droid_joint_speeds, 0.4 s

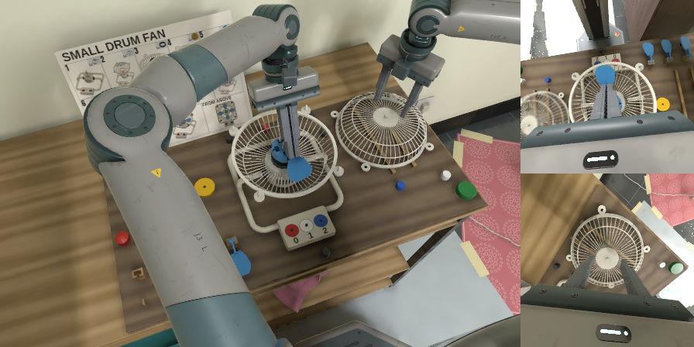R joints 100 41 -100 95 -83 86 113, 643 -248 125, 0 0 -100, -87 -50 -1, 64. L joints 107 16 -108 80 131 -93 -121, 563 51 180, -43 0 -90, 0 100 0, 3. Torso joints 636. Base. Camera 150 250 849, 49 -15 -86, -33 -94 -2

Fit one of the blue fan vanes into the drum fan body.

[0.00, -0.01, 0.00, 0.00, 0.00, 0.00, 0.00, 0.50, 0.00, 0.01, 0.00, 0.01, -0.01, 0.00, 0.00, 1.00, 0.000, 0.000, 0.000, 0.000]
